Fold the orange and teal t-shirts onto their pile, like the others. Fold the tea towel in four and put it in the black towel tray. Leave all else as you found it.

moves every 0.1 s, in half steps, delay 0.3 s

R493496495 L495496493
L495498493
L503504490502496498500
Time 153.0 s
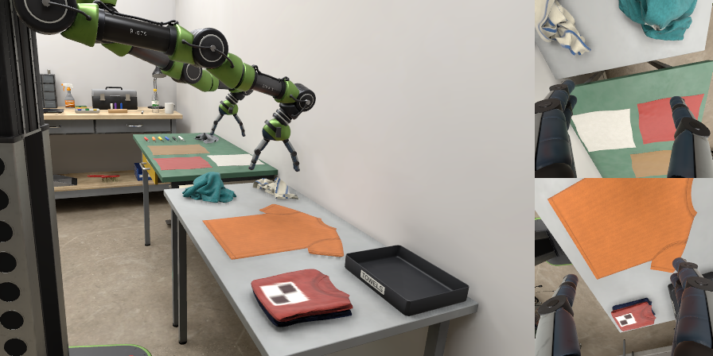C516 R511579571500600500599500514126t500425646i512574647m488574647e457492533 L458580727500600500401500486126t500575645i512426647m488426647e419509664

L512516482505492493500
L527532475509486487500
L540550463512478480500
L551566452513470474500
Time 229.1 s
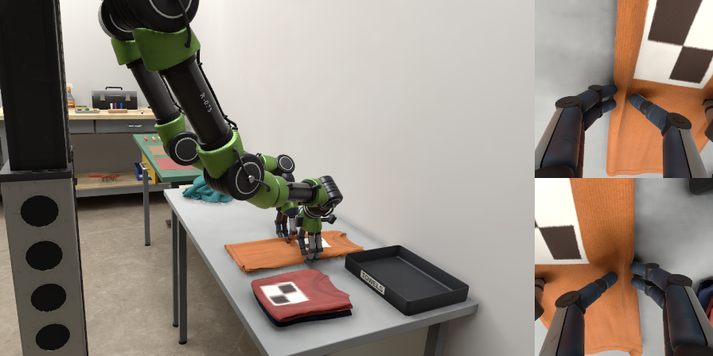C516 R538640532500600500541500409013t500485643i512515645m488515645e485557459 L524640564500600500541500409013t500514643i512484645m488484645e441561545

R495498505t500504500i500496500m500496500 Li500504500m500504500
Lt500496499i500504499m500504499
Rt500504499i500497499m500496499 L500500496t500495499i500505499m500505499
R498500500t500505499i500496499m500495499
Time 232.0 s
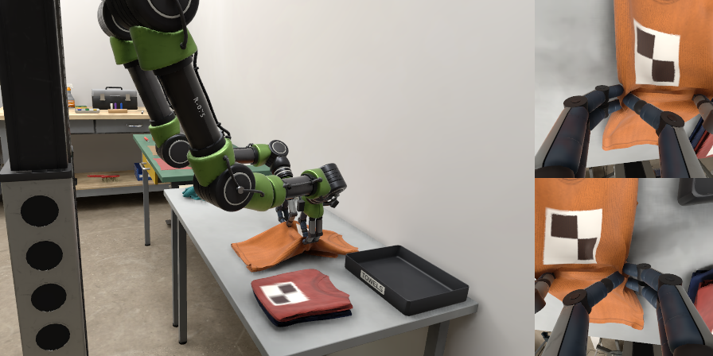C516 R537625534498599516540516410000t500492643i512507644m488508645e481561452 L524625563511599488540484410000t500507643i512491645m488491645e435563544

hold
hold
R498498498
hold
hold
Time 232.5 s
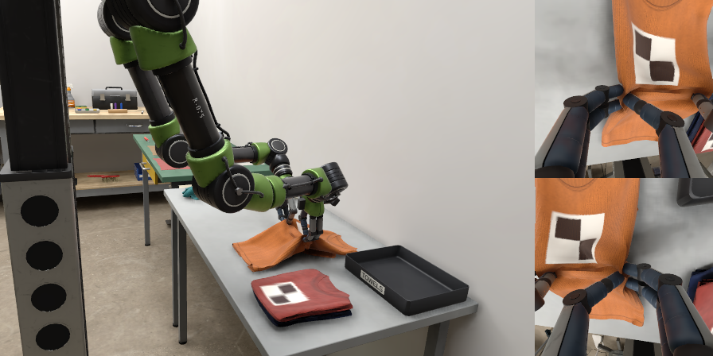C516 R538623533497598518540518410000t500492643i512507644m488508645e480562452 L524624563512598486540483410000t500507643i512491645m488491645e435563544

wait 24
R498480498506502497500 L498478500497498494500
R498460496512502497500 L496458500495498491500
R499442494516504496500 L494442503492496485500
R499436492518504496500 L494436501490496483500
R499436492518504496500 L496434502490496483500i500506498
R499434494520504496500 L496434502490498483500
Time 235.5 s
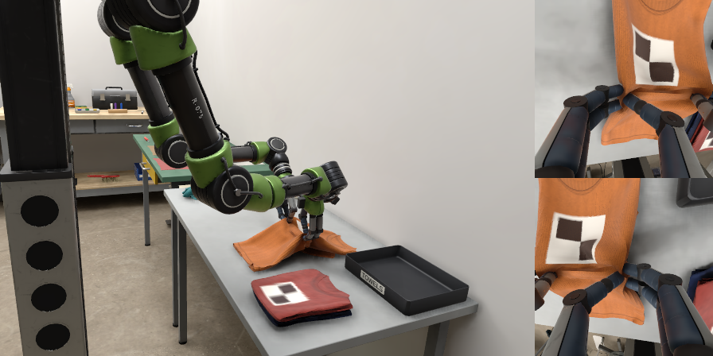C516 R537622533498598520540519410000t500492643i512507644m488508645e479562451 L524621564514598485540481410000t500507643i512491645m488491645e434564544

R499436494520502496500 L496436502490498483500
R499434494520502496500 L496434502490498483500m500506498
R499436494518502496500 L496434502490496483500
R499434494518504496500 L496434500492496485500
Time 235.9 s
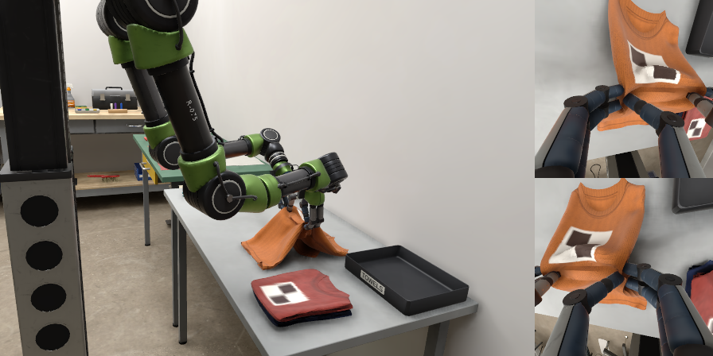C516 R538612533501596529539527412000t500492643i512507644m488508645e476564447 L523612564523596481540473412000t500507643i512491645m488491645e431565544

R499436494515504494500 L498438498494496485500
R499438492513506492500 L500438496498496484500
R501440492511506491500 L501440494500494486500
R503440492509506489500 L501440492502494486500
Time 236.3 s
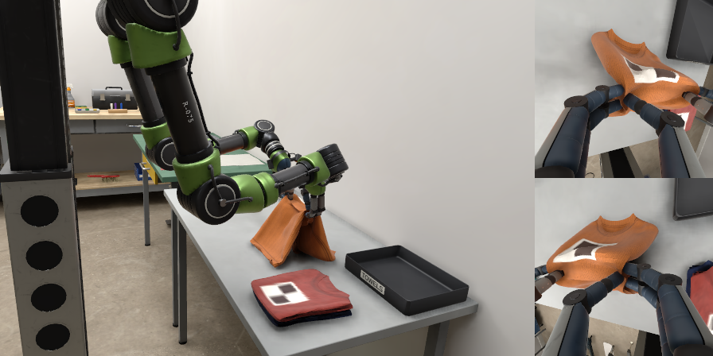C516 R538602532504592539538534414000t500492643i512507644m488508645e474565444 L523602564531592476538465415000t500508643i512491645m488492645e428566543

R503440490509506489500 L501440492504494485500
R503442490509506487500 L501442492504494485500
R503442490509506487500 L501440492502494486500
R503442492509506487500 L501440492502494486500
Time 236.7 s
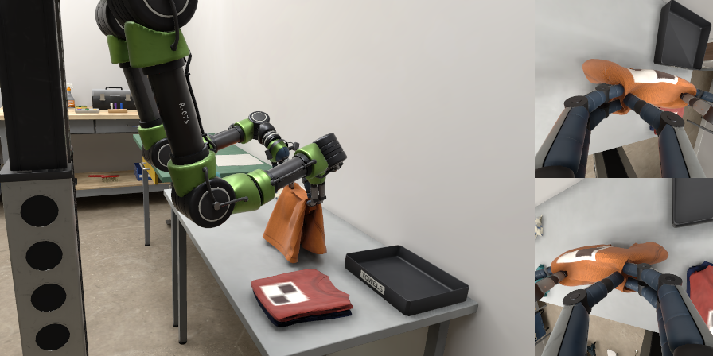C516 R538592532509589544537538416000t500492643i512507644m488508645e471566442 L524592564539589477538462416000t500508643i512491645m488492645e426566542

R503440492509506489500 L501440492502494486500i500506498
R501444492509506489500 L501444492502494486500
R501458492 L501458494503496490500
hold
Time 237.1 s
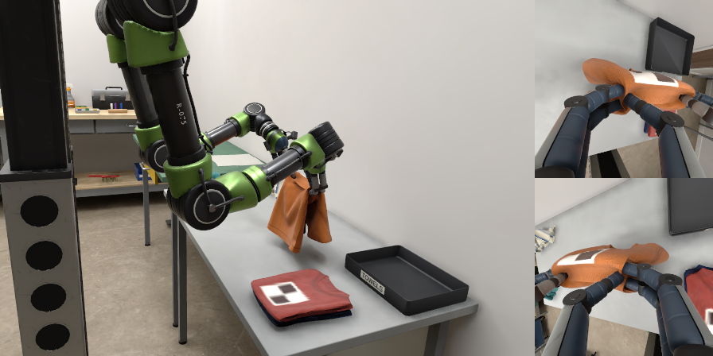C516 R539583530516586548537539416000t500492643i512507644m488508645e469567440 L525583563546586480538460416000t500508643i512491645m488492645e424567541

hold
hold
hold
hold
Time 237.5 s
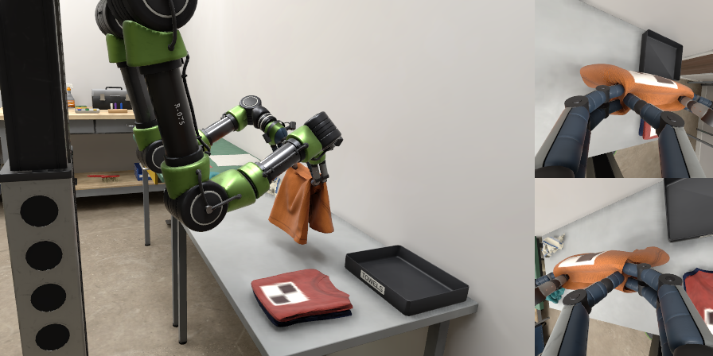C516 R540576530521584550537541417000t500492643i512507644m488508645e468567439 L525576562552584482537459417000t500508643i512492645m488492645e423567540

hold
hold
R498498498
hold
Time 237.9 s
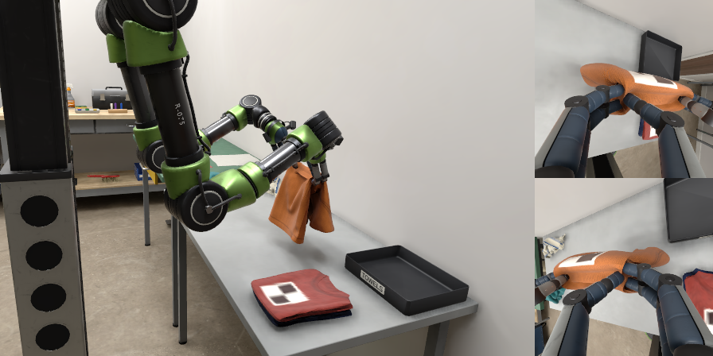C516 R540576530522584551537541417000t500492643i512507644m488508645e468567439 L525576562552583482537459417000t500508643i512492645m488492645e423567540

hold
hold
hold
R498498498
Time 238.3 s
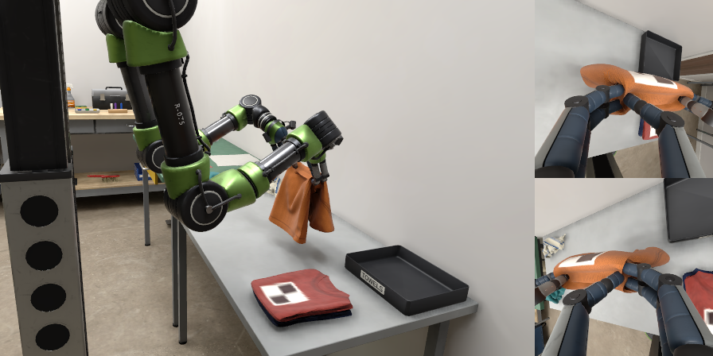C516 R540576530522584551537541417000t500492643i512507644m488508645e468567439 L525576562552583482537459417000t500508643i512492645m488492645e423567540

hold
hold
hold
hold
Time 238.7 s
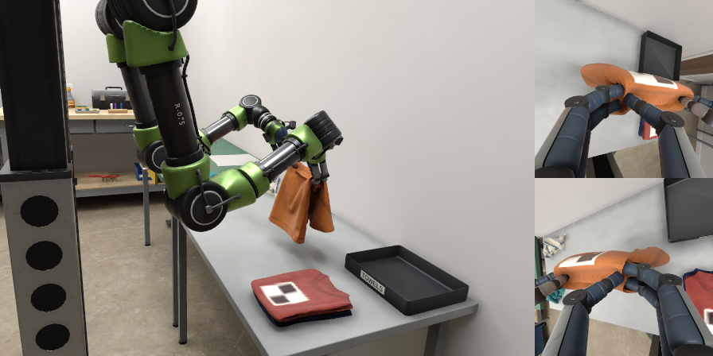C516 R540576530522584551537541417000t500492643i512507644m488508645e468567439 L525576562552583482537459417000t500508643i512492645m488492645e423567540

hold
hold
hold
R505498487 L505498489
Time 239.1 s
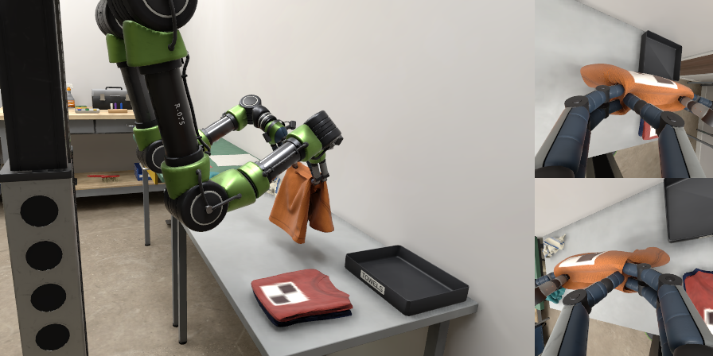C516 R540576530522584551537541417000t500492643i512507644m488508645e468567439 L525576562552583482537459417000t500508643i512492645m488492645e423567540

R512498478 L512498478
R519498470 L519498470
R522498463 L522498463
R529500452 L529498452
R535500439 L535500439
R540500431 L542500431
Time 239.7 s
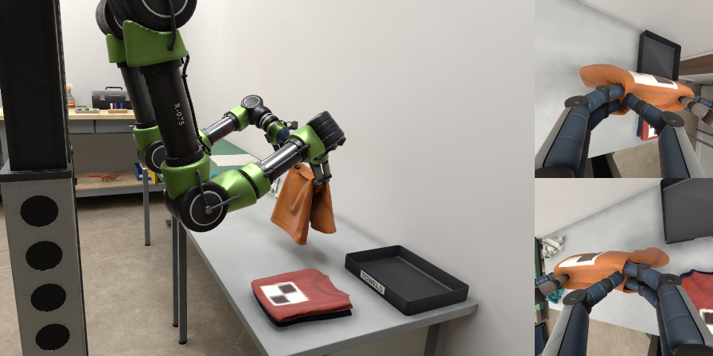C516 R542576527522583551537541417000t500492643i512507644m488508645e468567439 L527576559552584482537459417000t500508643i512492645m488492645e424567540

R541500425 L544500426
R543500424 L543500424
R545500424 L543500424
R545500424 L543500422
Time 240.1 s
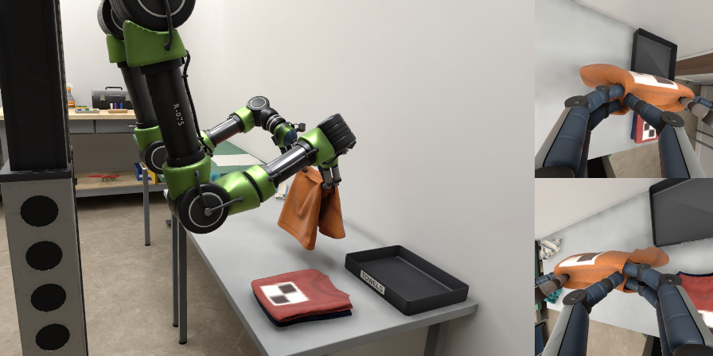C516 R547576518522583551537541417000t500492643i512507644m488508645e470567437 L533576551552584483537459417000t500508643i512492645m488492645e425567538

R545500424 L545500424
R543500424 L545498424
R545500424 L543498424
R545500424 L543500424
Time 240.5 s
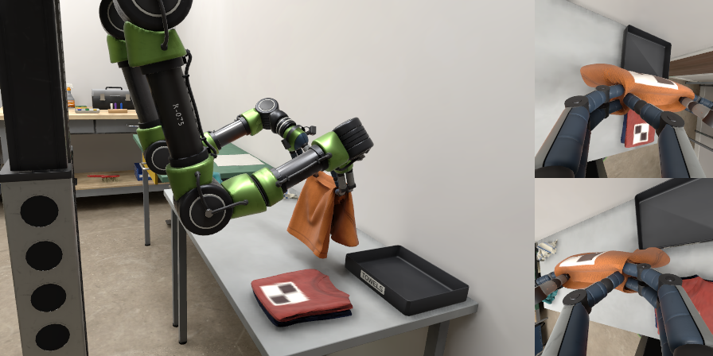C516 R554576506522583551537541417000t500492643i512507644m488508645e472567435 L540577539552584483537460416000t500508643i512492645m488492645e427567536

R543500424 L543500424
R543500424 L543500424
R543498424 L543500424
R545500424 L543500424
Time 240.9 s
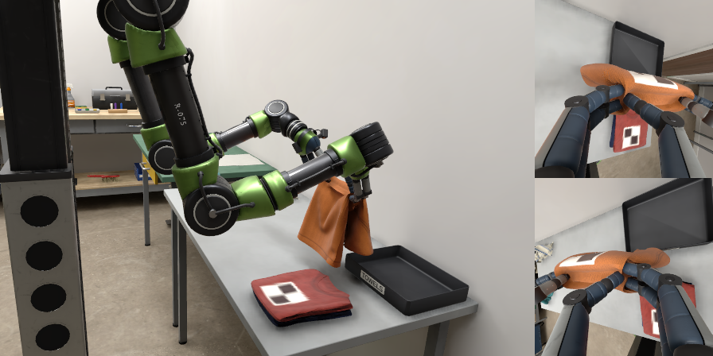C516 R562577495522583551537541417000t500492643i512507644m488508645e476566434 L547577528552584483537460417000t500508643i512492645m488492645e431566534

R542500429 L542498429
R535504439 L535502439
R527508455 L527506455
R520508465 L520510465
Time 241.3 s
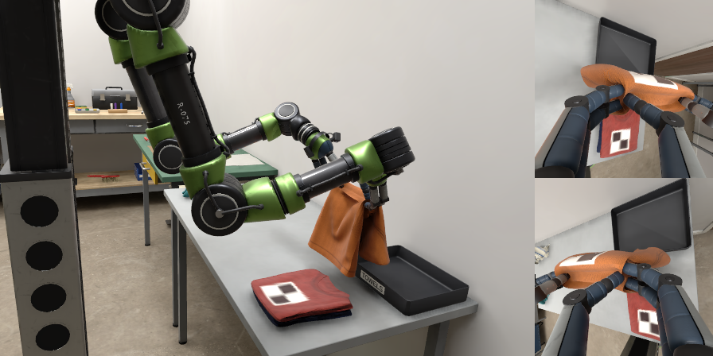C516 R569577483522583551537541417000t500492643i512507644m488508645e481565431 L555577516552584483537460417000t500508643i512492645m488492645e436564532

R517510472 L515512472
R510520481 L510520481
R505530489 L503528490
R500538496 L500538496
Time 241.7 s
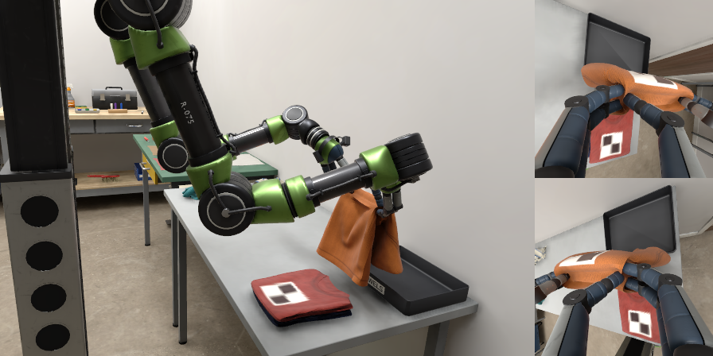C516 R574578476522583551537541417000t500492643i512507644m488508645e485563429 L559578508552584483537460417000t500508643i512492645m488492645e440563530

R496542498 L496542498
R494542499 L494544501
R492542499 L492542499
R481532494500502498500 L481532494500498498500
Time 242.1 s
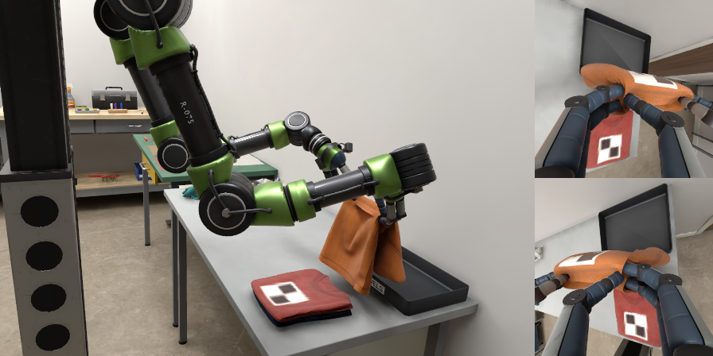C516 R575583474522583551537541417000t500492643i512507644m488508645e485563429 L561583506552584483537459417000t500508643i512492645m488492645e441563529

R470520487500502496500 L468520488502498496500
R458510483502502496500 L458510483
R451504480502502496500 L451504482502498496500
R449502480502502496500 L449502482502498496500
